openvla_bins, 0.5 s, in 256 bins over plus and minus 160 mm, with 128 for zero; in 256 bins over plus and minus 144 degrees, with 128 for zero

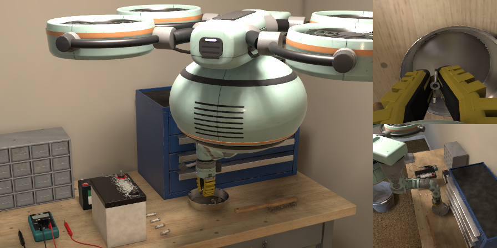R 68 239 1853, 1 95 30, -42 -27 87, 5. Camera 1754, 0 -95 -30

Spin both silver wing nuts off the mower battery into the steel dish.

125 153 140 128 128 128 0
